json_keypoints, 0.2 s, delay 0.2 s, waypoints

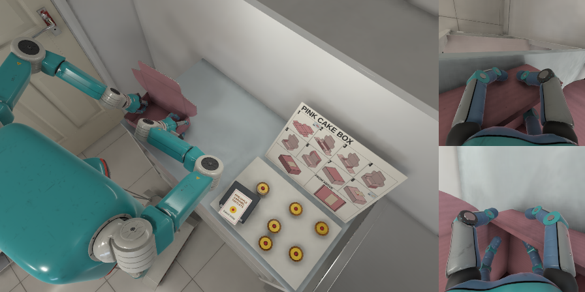R 484 -35 918, 66 -13 -74, -50 66 -56, 58, tips 0 -36 123, 35 0 124, 0 35 124, -35 0 123. L 497 193 882, 52 -6 -85, 67 65 36, 11, tips 0 19 121, 18 0 122, 0 -6 122, -6 0 121. Base. Camera 115 -464 1886, 36 22 -91, 53 -85 0
{"right": {"points": [404.9, -19.8, 1006.9, 503.6, -61.0, 939.9, 464.6, -8.9, 896.2], "thumb": [0.0, -36.5, 123.2], "index": [35.2, 0.0, 123.6], "middle": [0.0, 35.3, 123.6], "ring": [-35.1, 0.0, 123.3]}, "left": {"points": [434.4, 200.3, 983.9, 507.6, 202.8, 887.5, 486.4, 182.5, 876.1], "thumb": [0.0, 18.8, 121.1], "index": [17.6, 0.0, 121.5], "middle": [0.0, -6.1, 122.0], "ring": [-5.6, 0.0, 120.9]}, "base": [0.0, 0.0, 0.000]}

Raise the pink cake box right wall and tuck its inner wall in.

{"right": {"points": [399.6, -52.4, 1080.8, 486.5, -94.8, 992.9, 425.3, -19.2, 957.0], "thumb": [0.0, -49.0, 123.1], "index": [49.1, 0.0, 123.5], "middle": [0.0, 48.3, 123.4], "ring": [-49.1, 0.0, 123.1]}, "left": {"points": [432.9, 199.5, 984.2, 502.7, 197.5, 886.1, 489.3, 184.6, 878.9], "thumb": [-1.0, 7.3, 115.7], "index": [-8.4, -11.0, 105.5], "middle": [-3.0, 22.8, 98.0], "ring": [26.3, -3.0, 86.9]}, "base": [-0.6, 0.1, -0.001]}
